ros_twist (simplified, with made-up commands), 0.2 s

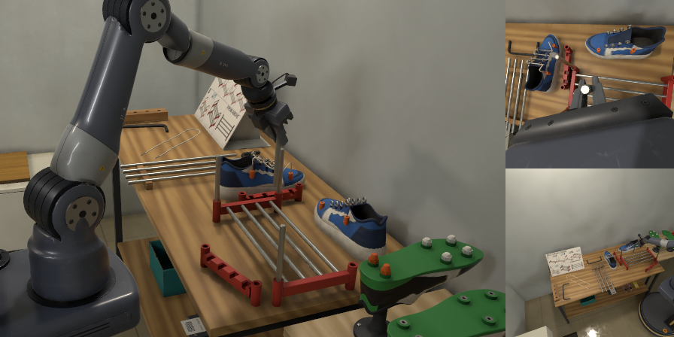R 643 103 279, 53 8 -84, 15 -99 0, 12. Base. Camera -219 -916 765, 56 73 -39, 81 -59 5

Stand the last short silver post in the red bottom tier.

twist: {linear: {x: -0.002, y: -0.010, z: -0.004}, angular: {x: 0.00, y: 0.00, z: 0.00}}
gripper: {position: 0.000}
cmd_vel: {linear: {x: 0.000, y: 0.000}, angular: {z: 0.00}}
